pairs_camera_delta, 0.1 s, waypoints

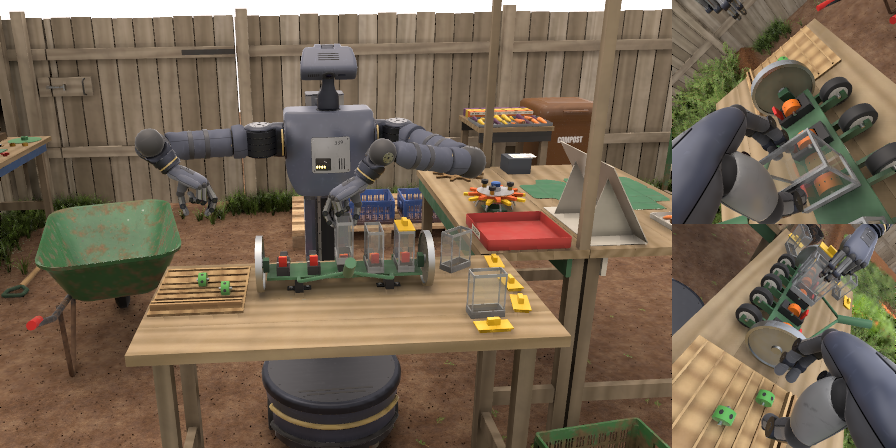R -381 -37 1722, 1 95 33, 100 -3 6, 42, tips 15 18 124, 24 75 125, 6 75 125, -10 40 66, -21 39 60. L 20 -6 1729, 1 94 33, 100 -3 6, 38, tips 15 -19 124, 23 -72 126, 6 -72 125, -10 -42 56, -22 -41 51. Base. Camera 750, -1 -94 -33

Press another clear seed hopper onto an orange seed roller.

R: position x=+0 y=+1 z=+0 grip=-1 thumb thumb_x=+0 thumb_y=-1 thumb_z=+0 index index_x=+0 index_y=+0 index_z=+0 middle middle_x=+0 middle_y=+0 middle_z=+0 ring ring_x=+0 ring_y=+0 ring_z=+0 little little_x=+0 little_y=+0 little_z=-1 | L: position x=-2 y=+7 z=+3 rotation rx=-0.1 ry=-0.1 rz=+0.0 grip=-14 thumb thumb_x=+2 thumb_y=-25 thumb_z=-6 index index_x=-1 index_y=+14 index_z=-3 middle middle_x=+0 middle_y=+12 middle_z=-4 ring ring_x=+0 ring_y=+0 ring_z=+0 little little_x=+0 little_y=+0 little_z=+0 | base forward=+0 left=+0 turn_left=+0.0
